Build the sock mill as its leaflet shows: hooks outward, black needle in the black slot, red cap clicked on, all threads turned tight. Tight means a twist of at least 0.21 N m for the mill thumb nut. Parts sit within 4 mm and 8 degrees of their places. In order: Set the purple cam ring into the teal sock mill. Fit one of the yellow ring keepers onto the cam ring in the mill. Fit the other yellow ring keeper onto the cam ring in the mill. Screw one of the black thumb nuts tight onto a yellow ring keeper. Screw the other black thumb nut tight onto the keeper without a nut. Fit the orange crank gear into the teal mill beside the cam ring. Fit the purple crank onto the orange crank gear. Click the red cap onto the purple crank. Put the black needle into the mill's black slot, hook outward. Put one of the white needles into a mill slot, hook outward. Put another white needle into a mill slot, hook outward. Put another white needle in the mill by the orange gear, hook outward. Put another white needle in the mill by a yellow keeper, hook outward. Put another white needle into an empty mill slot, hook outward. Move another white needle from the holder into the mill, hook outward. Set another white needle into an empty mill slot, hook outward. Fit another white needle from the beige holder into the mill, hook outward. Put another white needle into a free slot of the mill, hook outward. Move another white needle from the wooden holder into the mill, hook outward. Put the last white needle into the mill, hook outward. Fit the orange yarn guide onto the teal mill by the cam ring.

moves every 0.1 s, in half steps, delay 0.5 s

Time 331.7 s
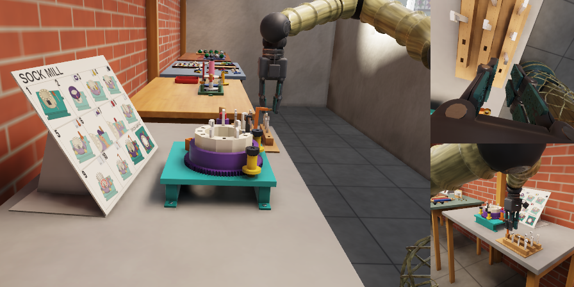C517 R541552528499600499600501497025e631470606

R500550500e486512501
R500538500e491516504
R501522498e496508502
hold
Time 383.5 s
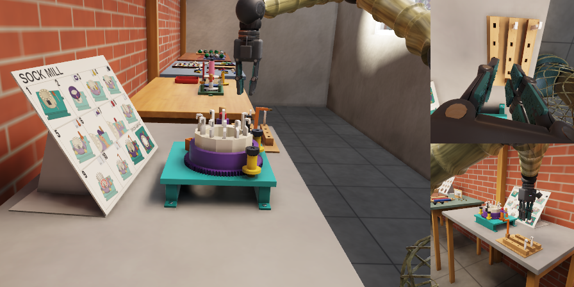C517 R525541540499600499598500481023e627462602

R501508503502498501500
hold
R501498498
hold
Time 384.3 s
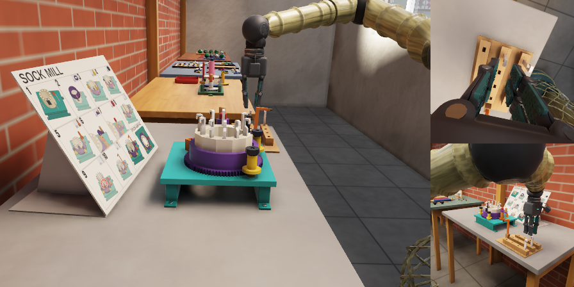C517 R530552551499600500600501497023e634474608

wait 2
R503522499
R503546499501500498497e492512502
R501552498
R498538499
R501520498
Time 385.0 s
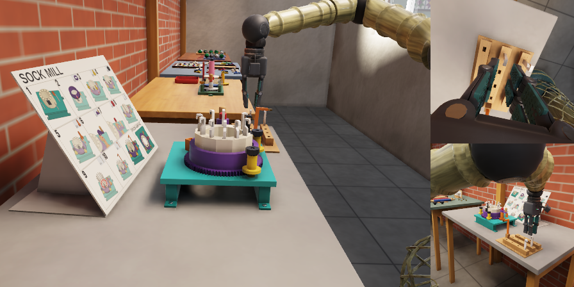C517 R530552551499600500600501497023e634474608

hold
hold
R500498500500500500480
hold
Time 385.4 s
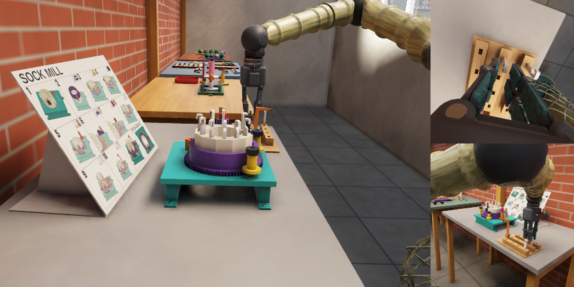C517 R530562551500600500600500497020e632475608

hold
hold
hold
hold
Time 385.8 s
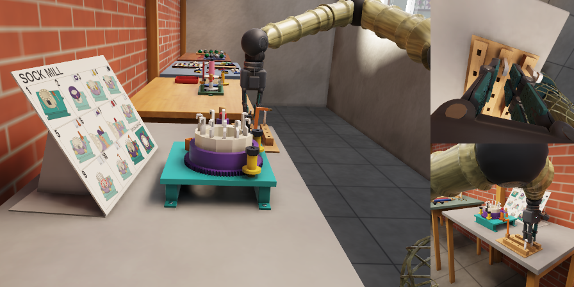C517 R530563551500600500600500497019e632475608

R501488498
R501478498
R499468497
R498458496500502500500
R490442481500512500500e493474492
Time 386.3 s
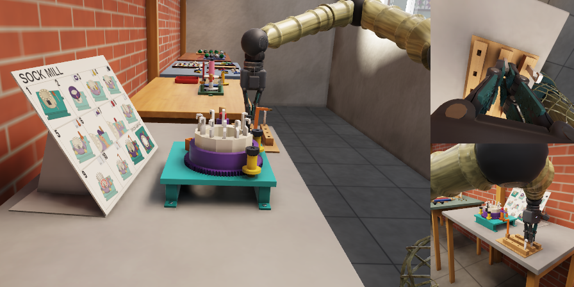C517 R530562551500600500600500497005e632475608

R483428461500524500500
R474422437500536500500
R466422418500546500500
R461428407500554500500e436404443
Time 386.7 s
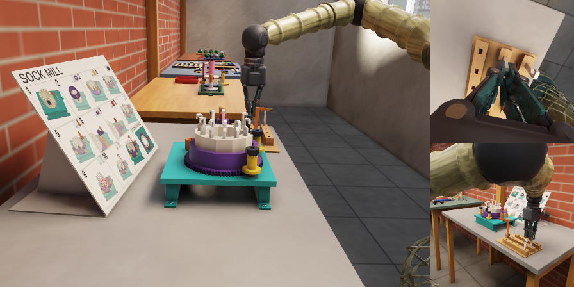C517 R530557551500600500600500497005e633474607

R460434404500556500500e434410437
R459442406498556499500e436414431
R459446406497558501500e439418426
R458450405499558502500e442424423
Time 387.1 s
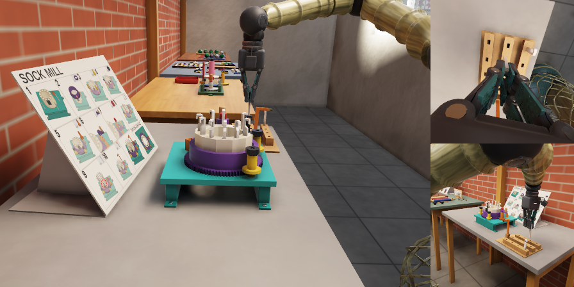C517 R526543542500600500597500476005e625458600

R460454404500556500500e443428419
R459458406500556500500e445434416
R459462406499558502500
R459468406499558502500
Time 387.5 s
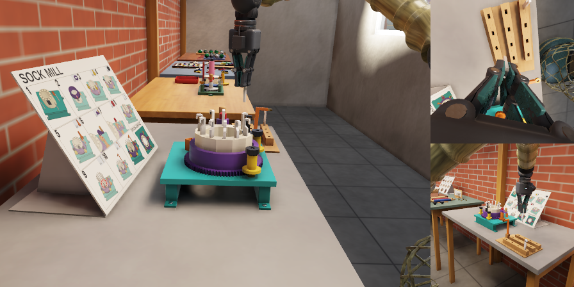C517 R517529521501600500579500439005e611439585

R459472406499556502500e452450406
R459476406498556499500e452458406
R458482407498556499500e456462404
R458490405499556502500e456464399
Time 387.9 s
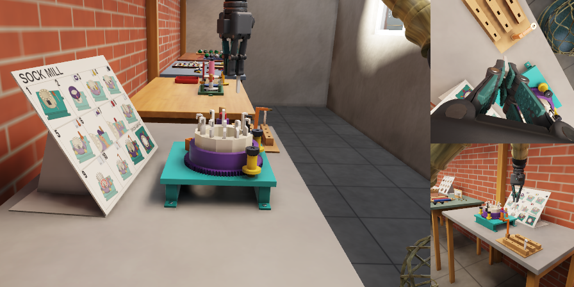C517 R508519501501600500547500412005e599424566

R459500406499556502500e457470397
R461516407500556500500e454480395
R463534412500554500500e452492399
R470556432499542502500e454502419
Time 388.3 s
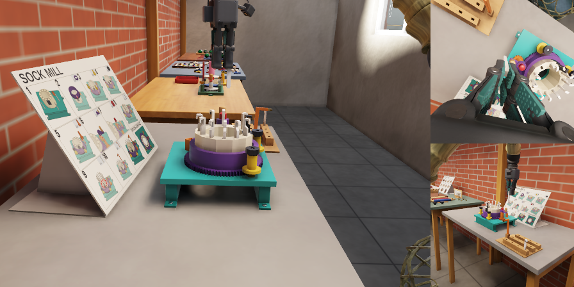C517 R500514480501600500506499400005e589413545

R480568454499528502500e458512444
R491562479499514502500e468516471
R497548494
R500526500
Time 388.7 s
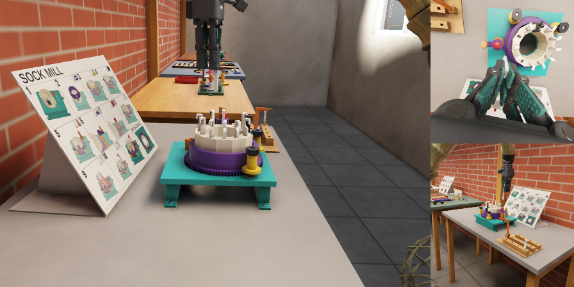C517 R491515460501600499465500406005e578409522

R502508501500500500500
hold
hold
hold
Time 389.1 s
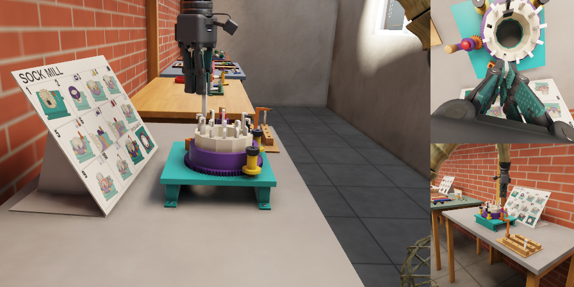C517 R487528451501600499449500414005e571412513

hold
hold
hold
R500500500
hold
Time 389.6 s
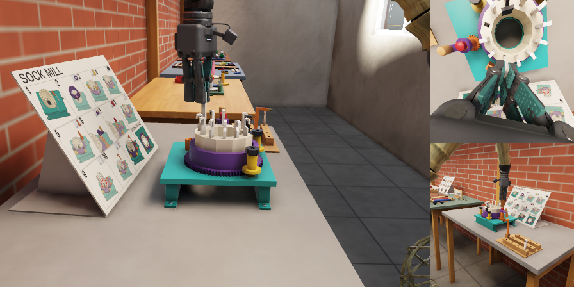C517 R487530451501600499449500414005e571412513

hold
R500504500
R500508500499502502500
R500510500
R500512500500500500500
R501518498
R501524498
R500530500
R500532500
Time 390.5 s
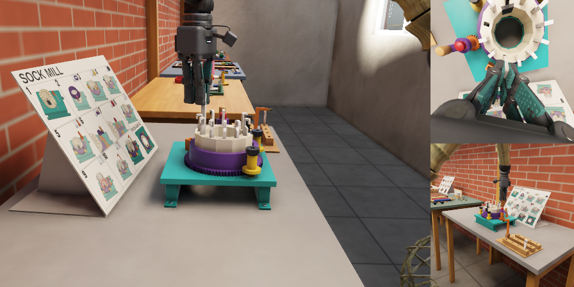C517 R487532451500600499448499415005e571412513

R501530498e487512499
R501524498
R503514499
hold
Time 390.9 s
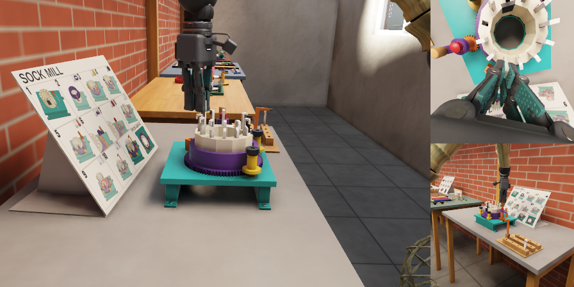C517 R487537451500600499448499414005e568414512

R500502500
hold
R500502500500500500510
R500502500500500500506
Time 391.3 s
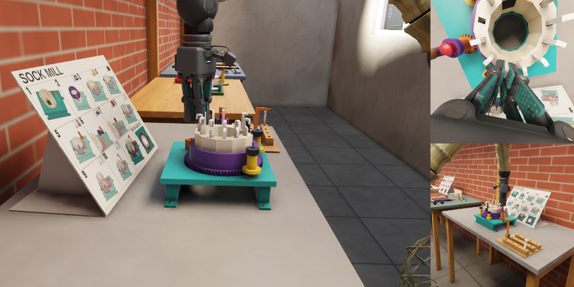C517 R488542451501600499448499414005e566416512

hold
hold
hold
hold
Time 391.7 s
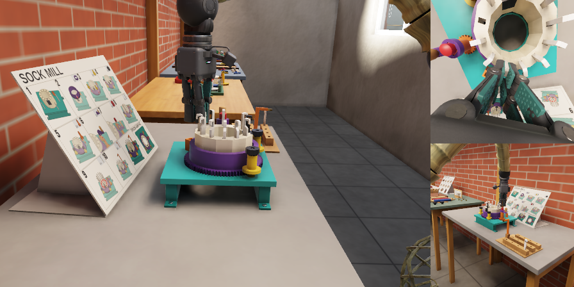C517 R488542451501600499448499414005e566416512

R500486500
R500470500
R501456498
R503450502500498500500e523484513
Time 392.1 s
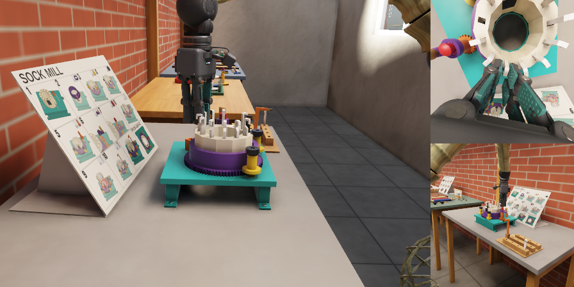C517 R488542451501600499448499414012e566416512

R514446524502484501500e532484541
R528446553500470500503
R543462578500456500500
R552480591500446500505
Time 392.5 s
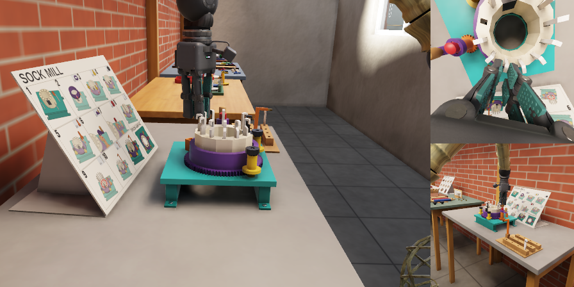C517 R488537451500600499448499414012e569414512

R554494595500442500500e555522618
R553500597500442500500e555532618
R555508598501440498500e557536615
R555510598501440498503e559540610
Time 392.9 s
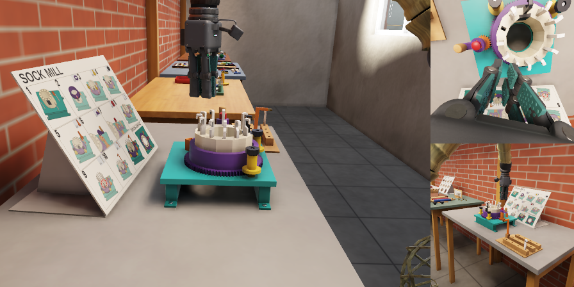C517 R493526461500600499467499406015e577411526

R556514596501442498500e563546607
R555516598501442498500e568552603
R555518598502442501500e570558600
R556522596503440499503e574566597
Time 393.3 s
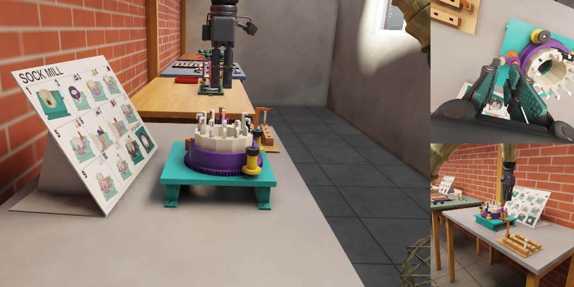C517 R504526482500600499510499400017e590417551

R556524596501442498500e575572591
R553526597501442498500e580580587
R555530598503442499500e583588584
R556534596503442499500
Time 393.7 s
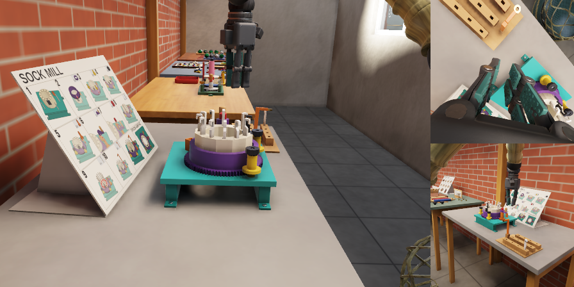C517 R516529503499600499551499414020e604428574

R553538592501442498500
R550542590501444498500e582618565
R546548581503450499500
R539552568503458499500
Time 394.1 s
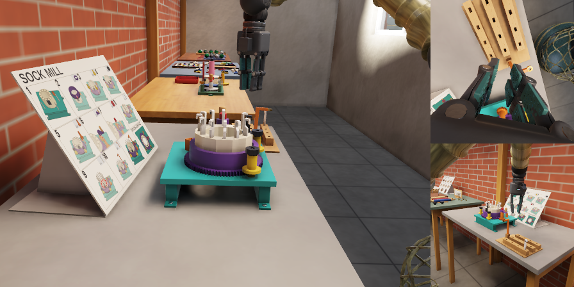C517 R528535524500600499582500443023e622446593

R526550547503472499500e540612530
R516542525501484498500e523592520
R507526511e507552508
R501508503503498499500
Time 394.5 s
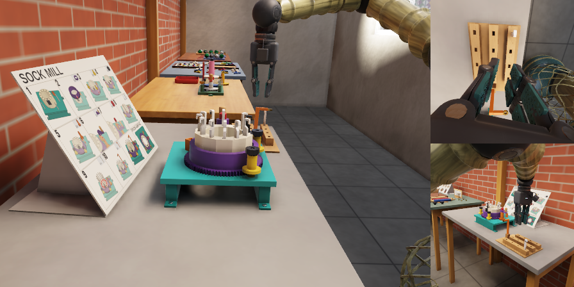C517 R539544544499600499598500481023e640471608

hold
hold
R501524498e500522504
R503546499500500500497e500534504
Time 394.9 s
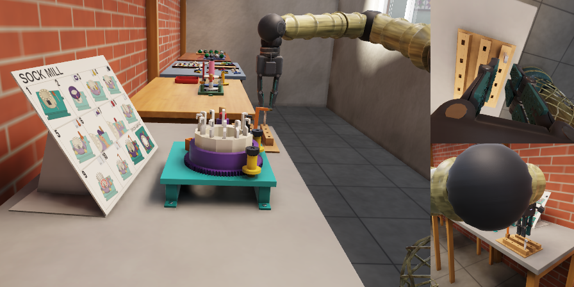C517 R542552551500600499600500496023e646491612

R503550499e498534503
R501538498e501524503
R499520497e497514501
Re502506501
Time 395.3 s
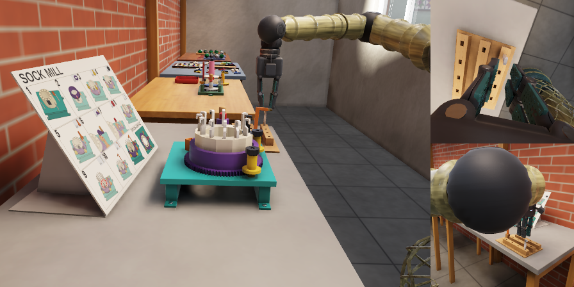C517 R542554551500600500600500496023e646492613

R501498498
R501498498500500500480
hold
hold
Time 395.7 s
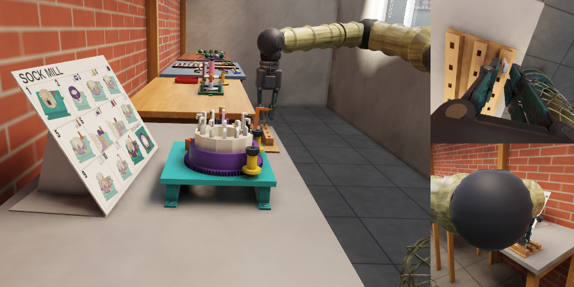C517 R543563551500600500600500496020e645497613

hold
hold
hold
R501490498
